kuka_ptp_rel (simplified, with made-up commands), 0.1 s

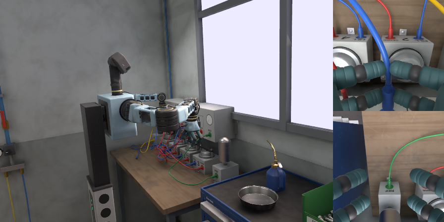R joints 78 87 -75 132 92 -93 -45, 345 -313 254, -2 0 -100, 0 100 0, 46, tips 19 -31 115, 19 31 115, -19 31 115, -19 -31 115. L joints 85 65 -87 94 88 -88 -61, 496 353 224, 1 0 -100, -1 100 0, 1, tips 19 8 108, 19 -10 107, -19 -12 106, -19 12 107. Torso joints 824. Base. Camera -325 -1436 674, 42 89 -17, 90 -44 -7

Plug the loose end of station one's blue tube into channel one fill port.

R: GRIP(45.4)
L: PTP_REL {A1 -0.14, A2 -0.50, A3 -0.02, A4 -0.64, A5 -0.20, A6 0.36, A7 -0.11}
L: GRIP(0.0)
